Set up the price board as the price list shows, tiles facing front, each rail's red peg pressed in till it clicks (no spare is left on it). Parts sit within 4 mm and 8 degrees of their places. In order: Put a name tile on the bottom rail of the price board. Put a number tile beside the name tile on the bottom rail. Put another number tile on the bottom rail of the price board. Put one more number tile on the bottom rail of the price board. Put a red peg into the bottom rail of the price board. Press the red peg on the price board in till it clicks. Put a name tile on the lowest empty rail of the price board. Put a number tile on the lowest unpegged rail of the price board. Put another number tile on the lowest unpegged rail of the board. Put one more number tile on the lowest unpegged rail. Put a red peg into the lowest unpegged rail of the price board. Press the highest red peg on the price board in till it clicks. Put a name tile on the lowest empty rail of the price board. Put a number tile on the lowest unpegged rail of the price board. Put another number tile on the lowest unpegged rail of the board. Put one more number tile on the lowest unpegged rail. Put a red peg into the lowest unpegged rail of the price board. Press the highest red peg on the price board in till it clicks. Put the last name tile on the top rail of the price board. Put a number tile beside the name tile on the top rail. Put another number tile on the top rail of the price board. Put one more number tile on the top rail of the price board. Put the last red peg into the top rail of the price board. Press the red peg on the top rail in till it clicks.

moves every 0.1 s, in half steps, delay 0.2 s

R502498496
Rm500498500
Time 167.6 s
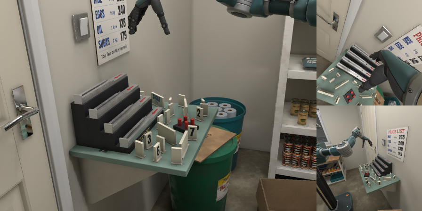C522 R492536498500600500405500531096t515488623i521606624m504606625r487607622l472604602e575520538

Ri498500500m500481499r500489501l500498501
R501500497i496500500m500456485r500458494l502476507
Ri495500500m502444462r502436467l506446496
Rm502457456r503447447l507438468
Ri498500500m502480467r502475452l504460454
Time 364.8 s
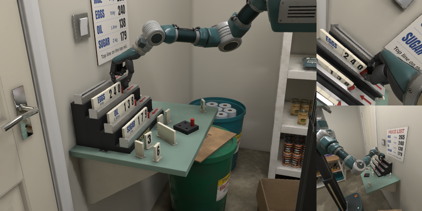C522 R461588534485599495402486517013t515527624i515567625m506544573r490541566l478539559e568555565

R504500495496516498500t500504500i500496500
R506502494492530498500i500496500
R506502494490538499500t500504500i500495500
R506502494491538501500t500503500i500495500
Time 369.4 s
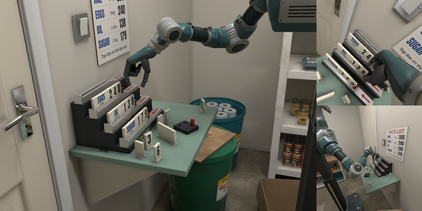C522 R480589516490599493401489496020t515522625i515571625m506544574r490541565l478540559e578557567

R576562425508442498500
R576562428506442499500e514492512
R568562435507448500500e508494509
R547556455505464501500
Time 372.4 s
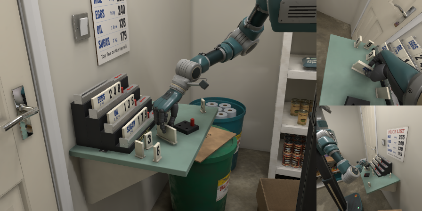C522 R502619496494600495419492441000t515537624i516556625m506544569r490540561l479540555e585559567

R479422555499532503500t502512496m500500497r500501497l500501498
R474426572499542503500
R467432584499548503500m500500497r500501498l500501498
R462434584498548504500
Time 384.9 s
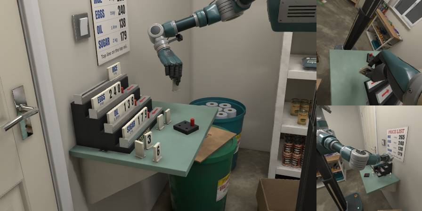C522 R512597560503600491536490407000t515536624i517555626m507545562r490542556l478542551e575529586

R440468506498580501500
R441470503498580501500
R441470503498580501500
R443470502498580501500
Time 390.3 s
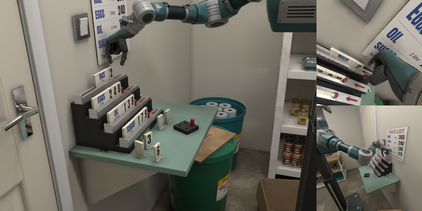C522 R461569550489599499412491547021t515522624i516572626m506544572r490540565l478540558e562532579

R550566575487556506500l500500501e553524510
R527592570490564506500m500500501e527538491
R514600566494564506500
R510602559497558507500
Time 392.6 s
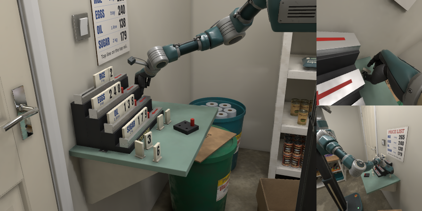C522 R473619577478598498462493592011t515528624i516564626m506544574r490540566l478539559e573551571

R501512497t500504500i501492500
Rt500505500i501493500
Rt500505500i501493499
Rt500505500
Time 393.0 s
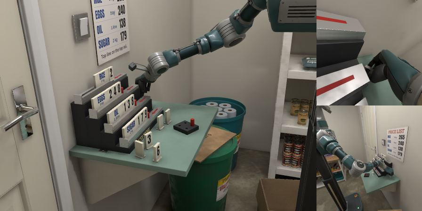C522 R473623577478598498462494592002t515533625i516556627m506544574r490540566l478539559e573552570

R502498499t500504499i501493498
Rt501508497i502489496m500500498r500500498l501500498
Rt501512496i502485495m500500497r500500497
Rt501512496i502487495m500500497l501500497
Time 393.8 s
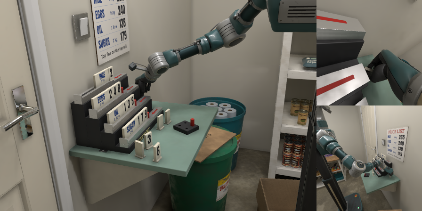C522 R473622577478598498462494592000t515531625i517550625m506544570r491540562l479540556e573552570

R502438499e505476523
R503424498t502514496i500493497m500500497r500500497l500501498e505470527
R502412492500496500500e508468528
R505408481500488500500t503515496m500500497r499501498l500501498e512468528
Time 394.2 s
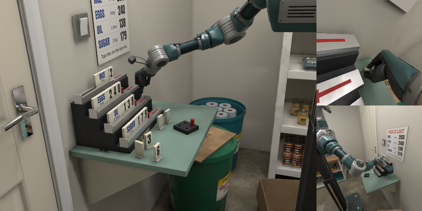C522 R474611577478597498462493592000t514531625i518550625m506544567r491540559l479540554e574548574

R509404462503476501500e520464532
R515402444504462502500e526460536
R511402430504452502500m500501499r500501499l500501499e524458535
R499404426505444504500e515458528
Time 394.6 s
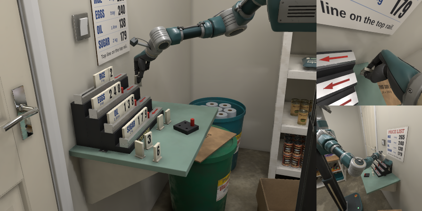C522 R475592571478597496448491585000t515531625i517550625m506544564r490541557l478541552e578541580

R471420422505434504500e494464518
R442438428503428505500i501494498r500502499e474470507
R420464446503440505500e454484493
R415488468501458506500e446494484
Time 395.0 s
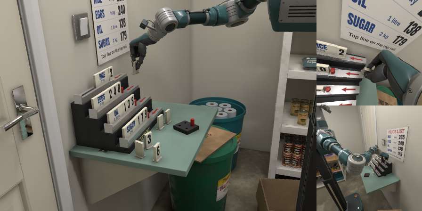C522 R470576555478597489417487554001t515531625i517550625m506545563r490542556l478542551e577534584

R432506485499478503500
R454510498
R478508502
hold
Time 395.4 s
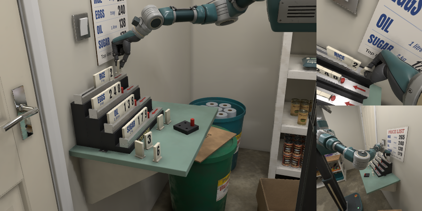C522 R456575551479597486408485536001t515532625i517551625m506545563r490543556l478542551e567533581

hold
Rt503514495i501492497
R501500497
hold
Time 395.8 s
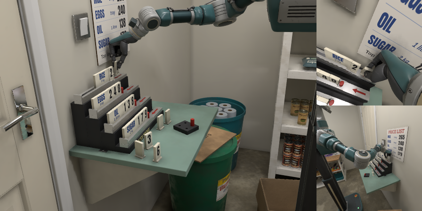C522 R455576552478597486408485536001t515532625i517551625m506545563r490543556l478542551e566533580

hold
hold
R498506497496504498500
R494514494494508494500
R488518484491510494500
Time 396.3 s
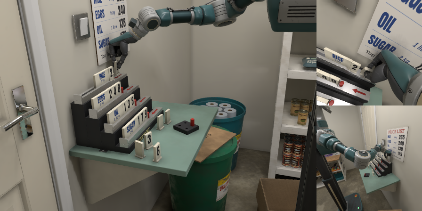C522 R455576552479597485408486537001t515532624i517550625m506545563r490543556l478542551e566534580

R485516472491508494500
R484510463
R486504457501502497500t504515496i501494498
R490502464504500500500
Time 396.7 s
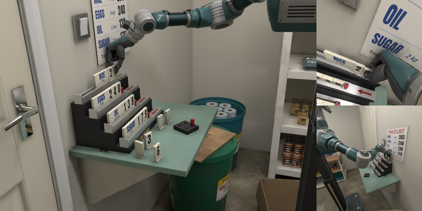C522 R452579547482596481410492543001t515532624i517550625m506545563r490543556l478542551e561536576

R493502474506500499500
R497502488
hold
hold
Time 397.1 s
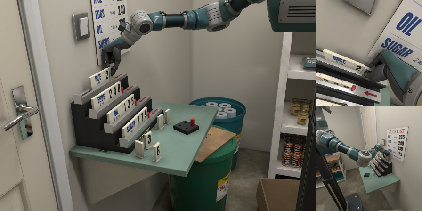C522 R450580542483597483410492543000t516532625i517551625m506545563r490543556l478542551e557537573

hold
R501502497t501507498i500496499
Rt499500500i500501500
Rt500499500
R502502496t501498500i500501500
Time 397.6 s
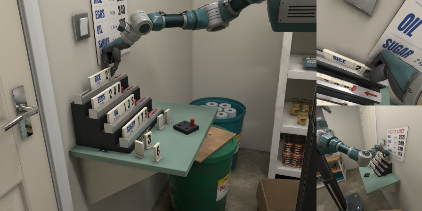C522 R450580542483597483410492543001t516532624i517552626m506545563r490543556l478542551e557537573

Rt501498500i500503501
R502500496t500498499i499505501
R502496496t500493499i498515500m500499504r500498504l501498502
R505490497t499488500i498519499m500499507r500499503l500499503
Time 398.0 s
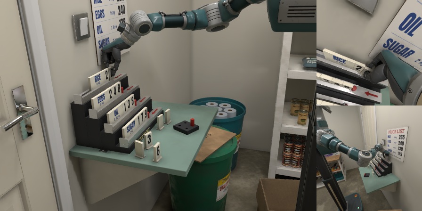C522 R450580542483597483410492543004t516529625i517552626m506545563r490543556l478542551e557537573

R508476498i499517499m500498508r500498507l501498506
R509462492t499495500m500500503
R514450466505496501500t500501500i500509500m500500502r500500504l500500503
R524450432508490502500t500503500i500506500m500500502r500500502l500500502e488486500
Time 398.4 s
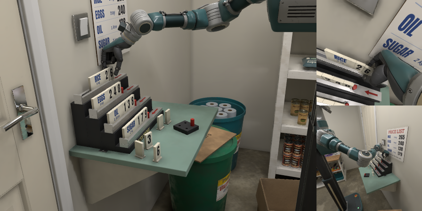C522 R451578542483597483410492543021t515518625i515566625m506543570r490541561l479540556e558536574

R537458400511486503500t500504500i500502500m500500502r500500502l500500502e485494495
R546464390512482504500i500499500m500500503e485500490
R552480386512478504500e486510485
R551490387510470505500r500499501e487510482
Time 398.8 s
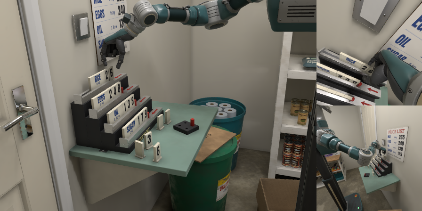C522 R457569527482598488407487536022t515521624i515573625m506543572r490541565l478539559e555535573

R551510387510458505500e494514487
R548528391511446507500e502514492
R546548399510434508500e511514498
R543562406507426508500e512508504
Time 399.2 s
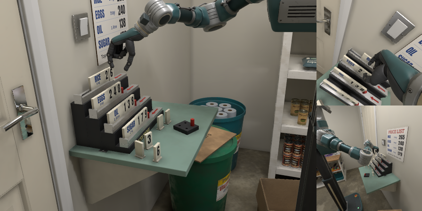C522 R467568505480598492402481511020t515522624i515572625m506543574r490540566l479539559e554538570

R542572411504422507500
R540574412502420508500
R539574413501420509500
R533576419501426509500e458470486
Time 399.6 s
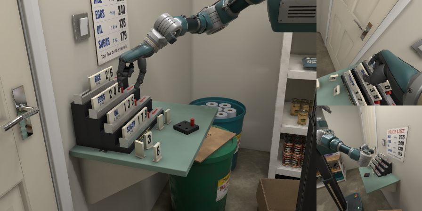C522 R476581486480597487411477460020t515522624i515572625m506543574r490540566l479539559e554539570

R522576440500446507500e457476479
R510576463499468505500e469494477
R505574481e485514476
R500570488
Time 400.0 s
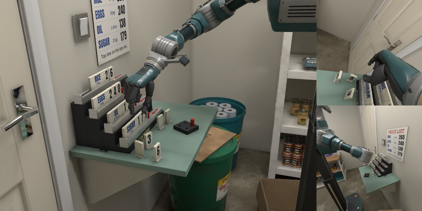C522 R482597471483596479439473425020t515522624i515572625m506543574r490540566l479539559e547536566

R499558491500500500500
R499544494
R500524496
R501510497
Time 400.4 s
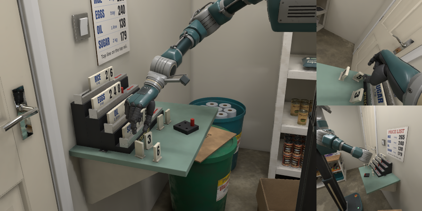C522 R481610469483596478442472423020t515522624i515572625m506543574r490540566l479539559e546541561

hold
hold
hold
R502512496500502500500t500504500i500496500
R502526496
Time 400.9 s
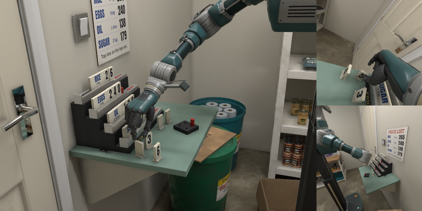C522 R481612469483596478442472424020t515522624i515572625m506543574r490540566l479539559e546541561

R502540496500502500500t500504500i500496500
R498542497500502500500t500504500i500496500
R501538497500502500500t500504500i500496500
R501524497t500504500i500496500
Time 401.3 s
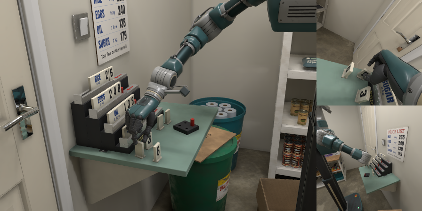C522 R481619469483596478441472425014t515527624i516568625m506543574r490540566l479539559e547545558

R502512499t500504500i500496500
Rt500504500i500496500
Ri500496500
Rt499504500i500495500
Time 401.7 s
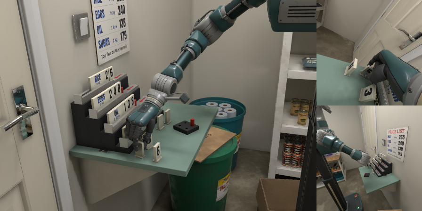C522 R481622469483596478440472425006t516532624i516563625m506543574r490540566l479539559e547547556

Rt499504500i500495500
Rt499504500i500495500
Rt500504500i501495500
Rt500502499i500497499
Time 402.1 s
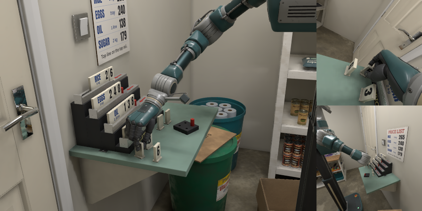C522 R481622469483596478440472425000t515535625i516558626m506543574r490540566l479539559e547547556

Rt501506498i501494498m500500499r500500499l500500499
R502498496t501510496i501490496m500500497r500500497l500500497
R502482496t502512496i502489496l501500497
R502462499500502500500m500500497r500500497
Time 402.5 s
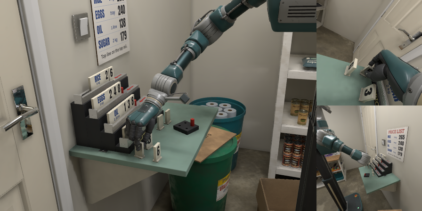C522 R481622469483596478440472425000t515536624i516557625m506543573r490540565l478540558e547547556

R501438513500508500500m500500497r500500497l501501498
R503424531502516499500m500500497l500500498
R503420559503530498500m500500497r500500497l500500498
R503422578503540498500m500500497r500500497l500500498
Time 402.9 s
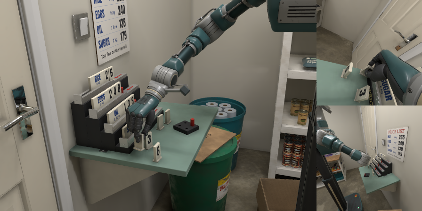C522 R481611472482596479436472428000t515537624i516556625m506543569r490540561l479540555e552546562

R502426588502544496500
R500428589502546496500m500500497r500501498l500501498e551490542
R496430589502546496500
R494434590502546496500
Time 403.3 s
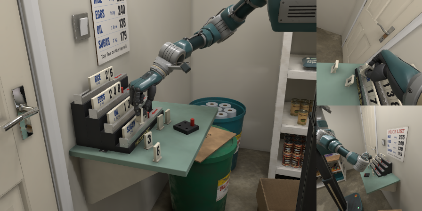C522 R481596490479597487417475450000t515537624i516556625m507544566r491540558l479540553e565546571

R487440594502546496500m500501498r499501499l500501499
R479448597502546496500
R470456600501544495500
R464464602501544495500m500501499r500501499e498474515
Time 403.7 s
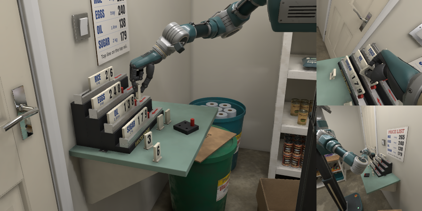C522 R479583510479598495405478479000t515537624i516556625m507544564r490541557l478541552e571543577

R458468600501544495500e491476512
R456470601502544496500e488480507
R456470601502544496500e483484503
R456474597500542496500e478484499
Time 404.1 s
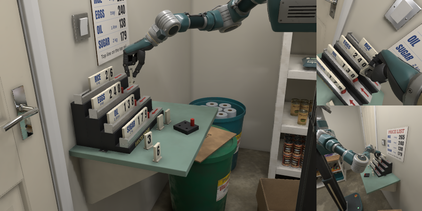C522 R470577532482598501402482510000t515537624i516556625m507545563r490542556l478542551e570538579

R446486577501532497500
R440500555502522499500
R447510528502510499500
R460510511500504500500
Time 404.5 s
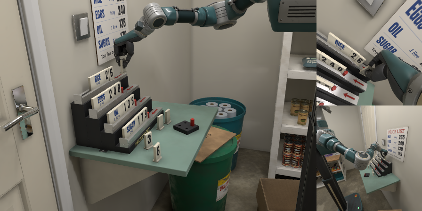C522 R459574549485599505407484533000t515537624i516556625m507545563r490542556l478542551e564536577

R479506501
hold
hold
hold
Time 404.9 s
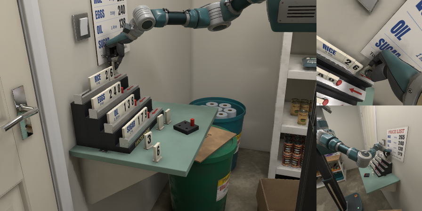C522 R454576551486599505407485534000t515537624i516556625m507545563r490542556l478542551e560537575

hold
R501508495499502498500
R499514491498504497500
R495516480497504495500
R490514469497504495500
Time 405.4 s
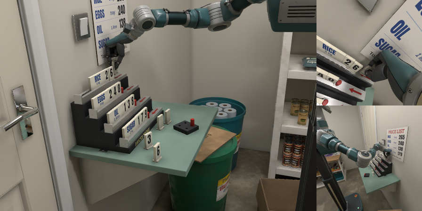C522 R454577550486599504408486535000t515537624i516556625m507545563r490542556l478542551e559537574

R487508459
R485502456502502499500
R489500467504500500500
R494502478506500499500
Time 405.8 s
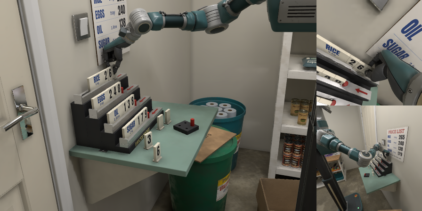C522 R451579544489599503408489538000t515537624i516556625m507545563r490542556l478542551e554539569

hold
hold
hold
R500500496t501505498i501495498
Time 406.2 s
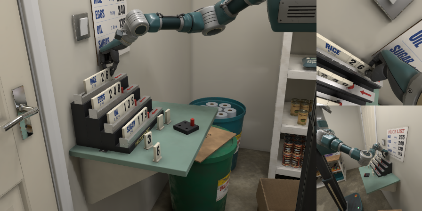C522 R450580541490599506408488537000t515537624i516556625m507545563r490542556l478542551e552540568

Rt499500500i500499500
Rt500499500i500501500
Rt500498500i500502500
R502500496i500502500
Rt500497500i499503500
R502496496t500492500i499509500m500498503r500499504l500499501
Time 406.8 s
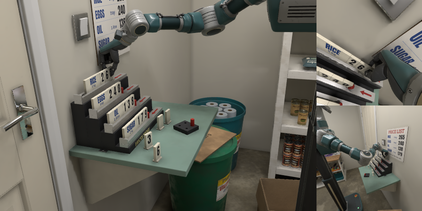C522 R450580541490599506408489537002t515535624i516558625m507545563r490542556l478542551e552540567

R505492497t500488500i499512500m500499504l501497503e499490505
R507480496m500499507r500497504l501498505
R508466498i499507500m500500504r500499505l500499503
R508456498i499506500l500500502
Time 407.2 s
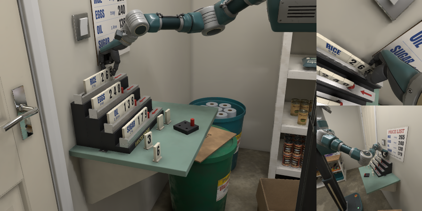C522 R451579540490599506408489537014t515526624i516566625m507544566r490541560l479540553e552538568

R508458498m500500502r500501503l500500502
R505472497i500503500r500500502
R504488495i500499500m500500505r500500502
Rl500500502
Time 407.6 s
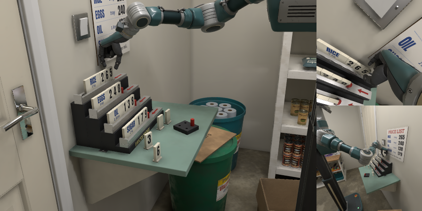C522 R452571540490599506408488537021t515522624i515573625m507544570r490540564l478539557e552536570

Rm499500502
Rm499500501
Rl501500501e502522487
Re503542475
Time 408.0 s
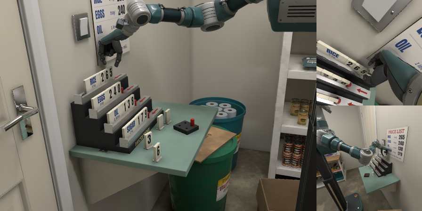C522 R452571540490599506408488537021t515522624i515572625m506544574r490540566l478539559e552536570

Re504552465
R501498497e504550460
Re504550456
Re503550451
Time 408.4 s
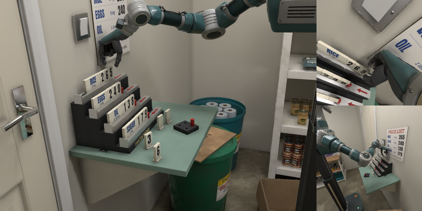C522 R452571540490599506408489537021t515522624i515572625m506544574r490540566l479539559e553545564

Re502540457
R502500496
hold
hold
